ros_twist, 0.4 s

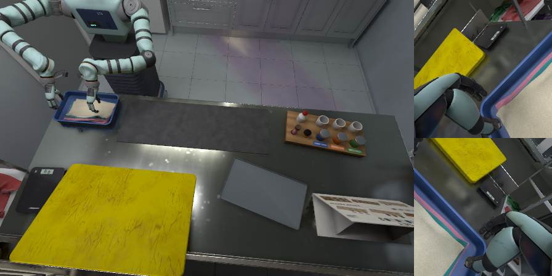R 605 -113 108, 0 -1 -100, 100 -1 0, 45, tips 13 11 104, 18 68 106, 3 68 105. L 606 90 109, 0 0 -100, -100 0 0, 45, tips 13 -11 104, 18 -68 105, 3 -68 105. Base. Camera 1202 717 1055, -44 -3 -90, -9 100 1

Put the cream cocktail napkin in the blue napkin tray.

right_twist: {linear: {x: -0.098, y: -0.008, z: 0.106}, angular: {x: 0.00, y: 0.00, z: 0.00}}
right_gripper: {position: 0.045}
right_thumb: {thumb_x: 0.000, thumb_y: 0.000, thumb_z: 0.000}
right_index: {index_x: 0.000, index_y: 0.000, index_z: 0.000}
right_middle: {middle_x: 0.000, middle_y: 0.000, middle_z: 0.000}
left_twist: {linear: {x: -0.098, y: 0.010, z: 0.107}, angular: {x: -0.02, y: 0.00, z: 0.00}}
left_gripper: {position: 0.045}
left_thumb: {thumb_x: 0.000, thumb_y: 0.000, thumb_z: 0.000}
left_index: {index_x: 0.000, index_y: 0.000, index_z: 0.000}
left_middle: {middle_x: 0.000, middle_y: 0.000, middle_z: 0.000}
cmd_vel: {linear: {x: 0.000, y: 0.000}, angular: {z: 0.000}}
